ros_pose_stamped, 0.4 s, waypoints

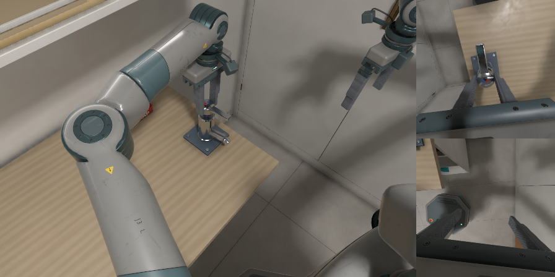R 376 -471 204, 0 0 -100, 0 -100 0, 128. L 620 -111 154, 0 0 -100, -20 98 0, 45. Base. Camera 155 218 771, 48 -35 -81, -57 -82 2
right_pose: {position: {x: 0.3758, y: -0.4710, z: 0.2035}, orientation: {x: -1.000, y: -0.001, z: 0.001, w: 0.002}}
right_gripper: {position: 0.1280}
left_pose: {position: {x: 0.6197, y: -0.1112, z: 0.1542}, orientation: {x: 0.100, y: -0.995, z: 0.000, w: 0.001}}
left_gripper: {position: 0.0447}
base: {forward: 0.0000, left: 0.0000, turn_left: 0.000}

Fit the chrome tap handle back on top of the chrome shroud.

right_pose: {position: {x: 0.3755, y: -0.4709, z: 0.2036}, orientation: {x: -1.000, y: -0.001, z: 0.001, w: 0.001}}
left_pose: {position: {x: 0.6203, y: -0.1110, z: 0.1310}, orientation: {x: 0.104, y: -0.995, z: 0.001, w: 0.000}}
left_gripper: {position: 0.0349}
base: {forward: 0.0002, left: -0.0002, turn_left: 0.000}
